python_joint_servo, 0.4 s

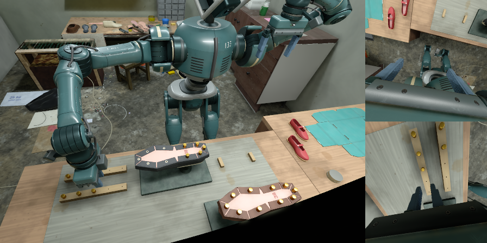R joints 110 64 -117 76 -79 83 -80, 494 -467 999, 0 1 -100, -100 1 0, 22. L joints 152 51 -99 120 -36 104 -107, 245 187 1261, 0 0 -100, 0 -100 0, 110. Torso joints 420. Base. Camera 775 -298 1541, -65 20 -73, 22 97 7
right.servo_j([1.912, 1.118, -2.035, 1.333, -1.381, 1.452, -1.395])
right.gripper.move(0.022)
left.servo_j([2.654, 0.893, -1.724, 2.099, -0.626, 1.819, -1.864])
left.gripper.move(0.110)
torso.move(0.420)
base.move(0.000, 0.000, 0.000)

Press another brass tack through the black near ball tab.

right.servo_j([1.822, 1.123, -2.039, 1.212, -1.384, 1.378, -1.517])
